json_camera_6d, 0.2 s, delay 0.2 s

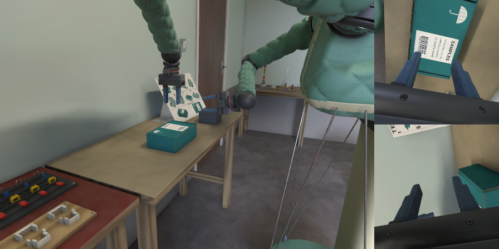R 92 -103 1206, -90 4 43, 15 96 22, 50. L -68 -106 1082, 0 96 29, -90 -13 41, 50. Base. Camera 1202, 0 -96 -30
{"right": {"position": [0.092, -0.103, 1.206], "rotation": [0.408, -0.268, 0.873, 0.155, 0.962, 0.223], "gripper": 0.050}, "left": {"position": [-0.068, -0.106, 1.082], "rotation": [-0.426, 0.266, -0.865, -0.905, -0.126, 0.407], "gripper": 0.050}, "base": [0.000, 0.000, 0.000]}

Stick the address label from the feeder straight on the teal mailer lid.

{"done": true}
